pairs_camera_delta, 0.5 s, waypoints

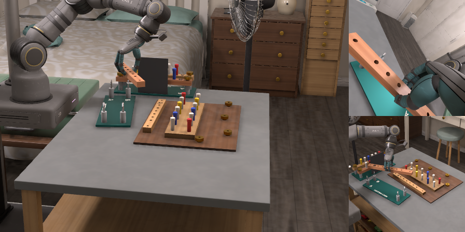R -150 -148 1910, -2 94 34, -95 9 -31, 22, tips 13 21 104, 18 55 105, 3 56 105. Base. Camera 662, 2 -94 -34

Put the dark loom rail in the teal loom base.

position x=-11 y=+35 z=+17 rotation rx=-0.1 ry=+16.1 rz=+6.0 grip=-15 thumb thumb_x=+1 thumb_y=+9 thumb_z=-2 index index_x=-1 index_y=-5 index_z=-1 middle middle_x=+0 middle_y=-3 middle_z=-1 | base forward=+0 left=+0 turn_left=+0.0
